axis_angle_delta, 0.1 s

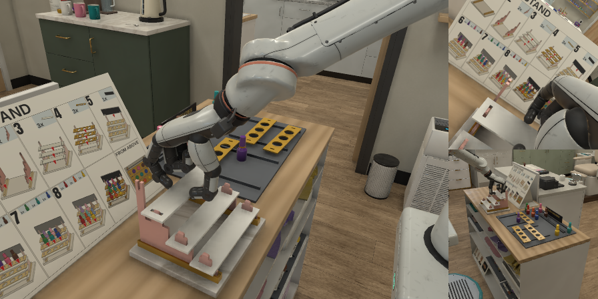R 595 212 107, 2 3 -100, 100 -3 2, 23, tips 24 37 155, 24 98 157, 9 64 89, -14 61 79, -31 59 72. Base. Camera 299 673 509, 36 -79 -49, -90 -44 4

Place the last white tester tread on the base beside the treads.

position: 0.0 0.0 -0.9; gripper: 0.8; thumb: 0.1 1.4 -0.5; index: 0.2 -1.4 -0.6; middle: 0.0 0.0 0.1; ring: 0.0 0.0 -0.1; little: 0.1 0.0 0.0
base: 0.0 0.0 0.0
